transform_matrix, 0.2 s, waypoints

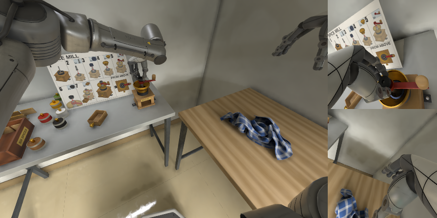R 442 -497 353, 0 0 -100, 100 0 0, 104, tips 9 -10 133, 25 112 135, 7 113 135, -11 113 131. L 750 -2 174, 0 0 -100, -69 -72 0, 23, tips 15 -29 135, 26 -69 136, 6 -69 136, -11 -43 71. Base. Camera 137 -18 492, 72 -13 -68, -18 -98 0
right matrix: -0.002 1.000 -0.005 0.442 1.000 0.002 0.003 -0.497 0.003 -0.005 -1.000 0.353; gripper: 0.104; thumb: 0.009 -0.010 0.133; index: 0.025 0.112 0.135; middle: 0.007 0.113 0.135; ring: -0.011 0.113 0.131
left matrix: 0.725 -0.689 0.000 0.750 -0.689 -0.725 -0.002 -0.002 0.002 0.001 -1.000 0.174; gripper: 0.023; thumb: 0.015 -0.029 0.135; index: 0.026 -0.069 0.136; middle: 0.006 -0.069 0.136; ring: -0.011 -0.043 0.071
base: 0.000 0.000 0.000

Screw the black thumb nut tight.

right matrix: 0.000 1.000 -0.001 0.442 1.000 0.000 0.001 -0.497 0.001 -0.001 -1.000 0.353
left matrix: 0.131 -0.991 -0.004 0.750 -0.991 -0.131 -0.002 -0.002 0.001 0.004 -1.000 0.175; gripper: 0.005; thumb: 0.020 -0.071 0.116; index: 0.023 -0.048 0.128; middle: 0.005 -0.051 0.126; ring: -0.011 -0.043 0.066
